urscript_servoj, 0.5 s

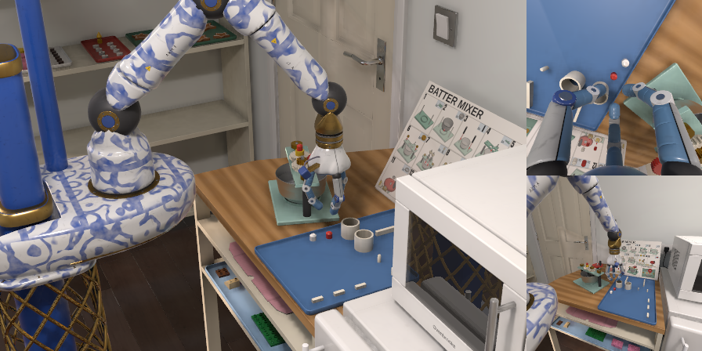R joints 29 37 3 105 -4 38 -109, 470 -205 890, 0 0 -100, 7 100 0, 29, tips 0 -22 147, 19 11 147, -19 11 147. Torso joints 564. Base. Camera -266 -1564 1753, 35 82 -45, 91 -41 -4
servoj([0.5047, 0.6392, 0.0577, 1.8359, -0.0651, 0.6690, -1.9049])
rq_move(204)
set_thumb([0.000, -0.022, 0.147])
set_index([0.019, 0.011, 0.147])
set_middle([-0.019, 0.011, 0.147])
set_torso([0.564])
set_base([0.000, 0.000, 0.0000])

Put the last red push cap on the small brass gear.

servoj([0.4996, 0.7194, 0.0535, 1.8361, -0.0799, 0.5876, -1.8974])
rq_move(203)
set_thumb([0.000, -0.023, 0.147])
set_index([0.019, 0.011, 0.146])
set_middle([-0.019, 0.012, 0.147])
set_base([0.000, 0.000, 0.0001])
